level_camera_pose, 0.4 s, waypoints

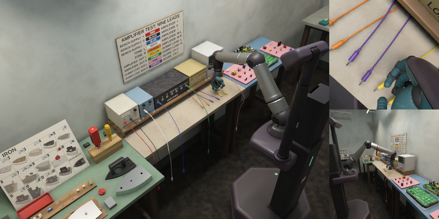R 313 1258 1641, 47 67 -57, -58 72 37, 9, tips 18 30 106, 18 64 108, 6 44 74, -10 40 66, -21 39 60. Base. Camera 2113, -4 65 76, 100 6 0
R578814660547567443442572537009t500500500i500500500m500500500r500500500l500500500 B500500500

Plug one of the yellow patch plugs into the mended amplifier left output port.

R579817663547577457414550494010m500500499l499500500 B500501500
